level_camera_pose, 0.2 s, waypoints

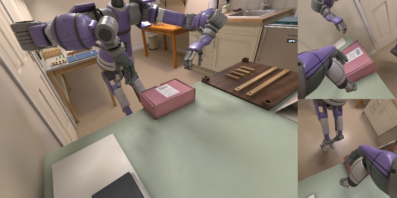R -152 289 577, -13 94 -32, 35 34 87, 51, tips 15 13 124, 21 80 125, 4 80 126, -13 80 122. L 181 310 720, -10 99 -7, 85 12 52, 73, tips 15 -3 124, 21 -91 126, 4 -91 125, -12 -91 121. Base. Camera 1261, -8 56 83, 99 14 0
R462572394487594468535534587051t500500500i500500500m500500500r500500500 L545578430490599493585512552073t500500500i500500500m500500500r500500500 B500500500

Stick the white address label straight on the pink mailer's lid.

Ri500500501 L557574429482597486578523558074t500499500
